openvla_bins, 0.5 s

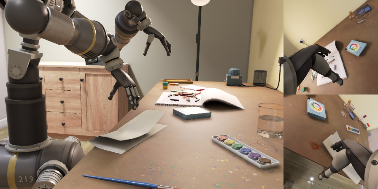R -65 25 937, -21 94 26, 91 29 -29, 81, tips 12 -11 103, 18 88 105, 3 90 106, -10 90 102, -23 86 87. L 63 -172 1123, -1 98 19, -100 0 -5, 81, tips 13 10 103, 18 -89 104, 3 -90 105, -11 -90 102, -24 -88 86. Camera 1031, 1 -98 -19

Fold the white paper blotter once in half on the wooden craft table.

130 128 135 129 127 131 255 128 128 128 128 128 128 128 128 128 128 128 128 128 128 128 128 128 128 128 128 128 255 128 128 128 128 128 128 128 128 128 128 128 128 128 128 128
